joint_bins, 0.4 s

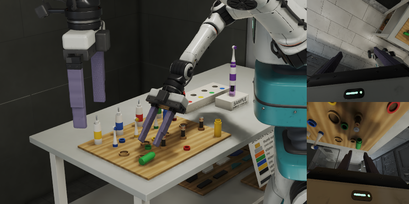R joints 69 53 -109 108 -118 16 2, 449 -92 80, 32 63 -71, -89 46 0, 47. L joints -33 129 32 83 123 -87 13, 471 422 392, 0 0 -100, 0 -100 0, 128. Torso joints 388. Base. Camera 178 1340 769, 16 -92 -36, -99 -17 -2

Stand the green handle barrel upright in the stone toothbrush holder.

110 121 133 112 118 120 127 93 128 128 128 128 128 128 128 255 128 128 128 128
